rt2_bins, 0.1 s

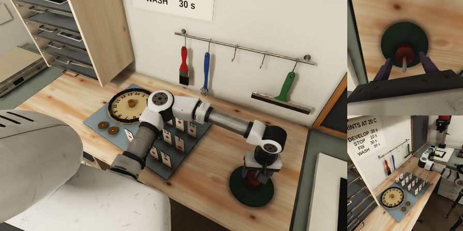R 561 -393 88, 0 0 -100, -20 98 0, 72. Base. Camera 119 -261 844, 63 25 -74, 31 -95 -5

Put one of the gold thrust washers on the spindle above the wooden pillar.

0 129 135 145 128 128 128 103 128 128 128
